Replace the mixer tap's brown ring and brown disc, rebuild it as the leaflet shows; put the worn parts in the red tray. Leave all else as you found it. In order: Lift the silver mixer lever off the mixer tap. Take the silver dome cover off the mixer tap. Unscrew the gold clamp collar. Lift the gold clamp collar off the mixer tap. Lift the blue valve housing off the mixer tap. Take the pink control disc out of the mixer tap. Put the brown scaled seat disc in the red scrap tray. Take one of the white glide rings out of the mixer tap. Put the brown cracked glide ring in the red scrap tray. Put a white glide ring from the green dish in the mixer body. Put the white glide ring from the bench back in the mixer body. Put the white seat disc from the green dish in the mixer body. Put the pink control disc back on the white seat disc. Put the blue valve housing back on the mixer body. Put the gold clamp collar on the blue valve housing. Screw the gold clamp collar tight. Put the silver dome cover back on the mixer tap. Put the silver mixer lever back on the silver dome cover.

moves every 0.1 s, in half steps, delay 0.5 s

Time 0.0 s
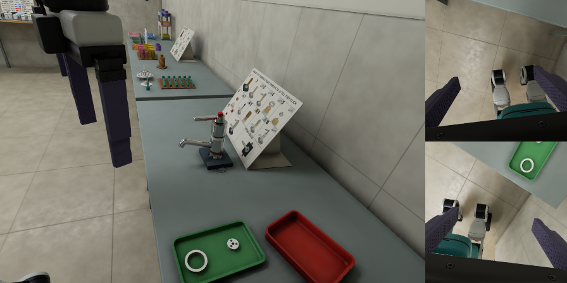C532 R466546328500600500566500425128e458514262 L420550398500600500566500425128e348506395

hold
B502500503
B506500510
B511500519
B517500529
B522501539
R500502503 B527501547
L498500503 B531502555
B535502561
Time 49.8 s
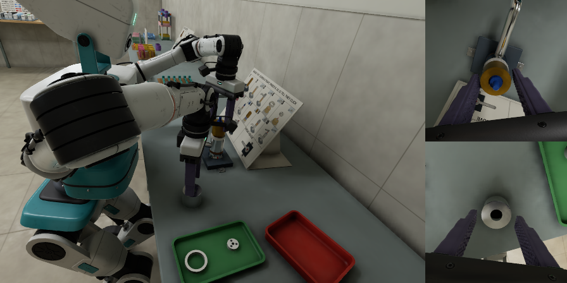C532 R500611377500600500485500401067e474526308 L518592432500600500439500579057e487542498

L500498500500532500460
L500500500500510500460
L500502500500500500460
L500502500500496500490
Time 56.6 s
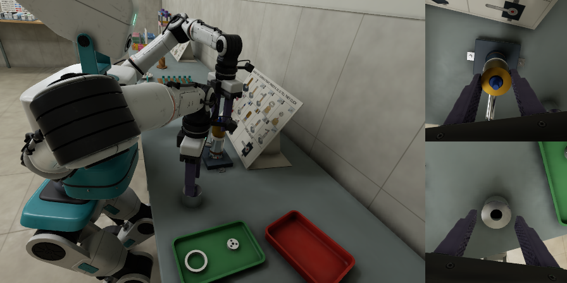C532 R500611377500600500485500401067e474526308 L518592432500600500565500424048e476523494

L500496500502418501500
L500484500500452500500e485482484
L500466500500488500500
L499442502501516498500
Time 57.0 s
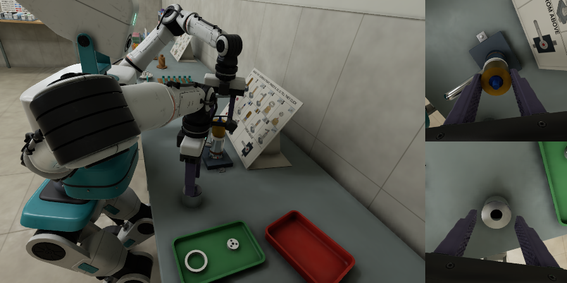C532 R500611377500600500485500401067e474526308 L518592432500600499600500503048e471517491

L500422500500534500500
L498414503500554500500
L490420507500570500500e495498506
L473446517500570500500e486498522
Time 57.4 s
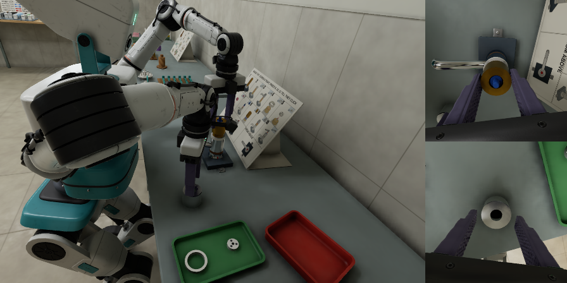C532 R500611377500600500485500401067e474526308 L518591432499600500586501551048e468512487

R500498503500500500482 L456476530500568500500e480502547
R503490510 L441506544500574500500e477510570
R506480522500498500500 L433528548499584502500e480522582
R514460542500494500500 L437554543500590503500e491536580
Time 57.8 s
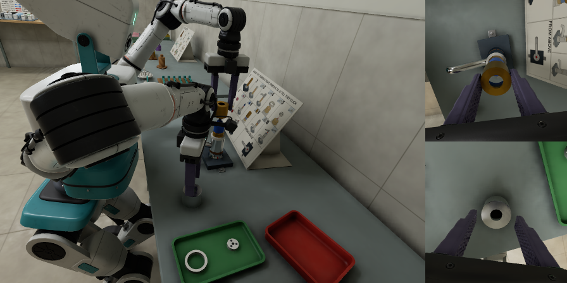C532 R500611377500600500485500401067e474526308 L517573432500600500598500521048e466511487

R521442562500488500500 L446576537502594501500e503546571
R525430578500482500500 L451590534502598501500e507554565
R528424584500478500500 L452594532500602503500e508558560
R527422589500476500500 L454596533500604503500e508562557
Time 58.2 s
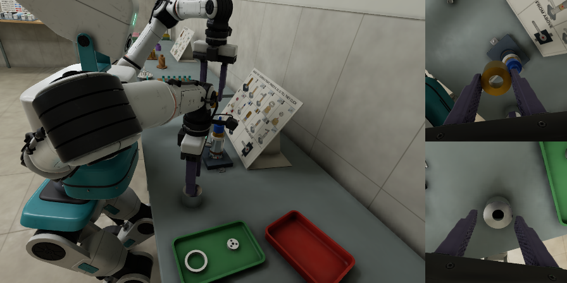C532 R500610378500600500486500401054e474526309 L507570440501600500594499465048e462512497

R527424592501476498500 L456596530500602500500e507564552
R531436600501476498500 L462594525500588500500e506558539
R534452604501476498500 L470588520500568503500e506550529
R533474601500480500500 L481566513500538503500
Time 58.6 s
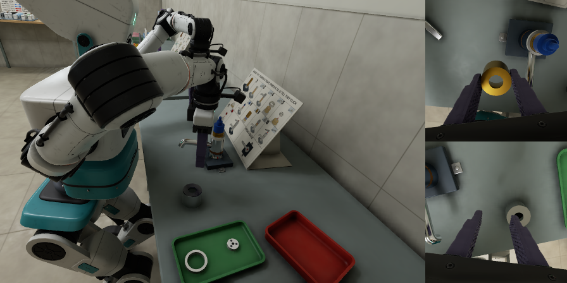C532 R505596393500600500496500400049e478521321 L495587448501600500545500411048e461522514

R531492590501486498500 L491540506500514500500
R523502566501492498500 L496518502
R515504538
R507502517
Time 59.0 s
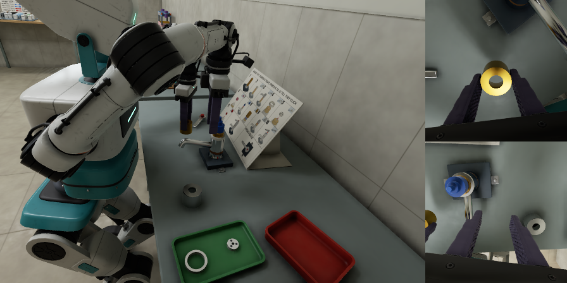C532 R512581414500600500515500401049e482517341 L486609454500600500476500403048e463535525

R504502505
R503500500501500498500
R501500498
R500502500
